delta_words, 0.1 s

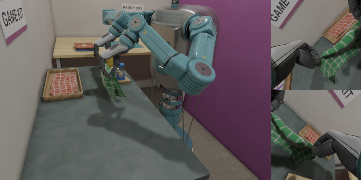R -150 272 828, -2 100 1, -95 -2 -32, 0, tips 17 45 122, 21 59 125, 4 51 125. L -88 273 639, -1 100 -3, 95 2 32, 0, tips 18 -43 121, 21 -57 123, 4 -44 124. Base. Camera 425, 3 46 89, 100 -7 0

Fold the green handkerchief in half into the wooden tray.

R left 39 up 4 away 27 tipleft 1 open 1t500511496i500491497m500496498 L left 35 up 4 away 27 ccw 1 tipleft 1t499493498i500505498m500504498 B500500500
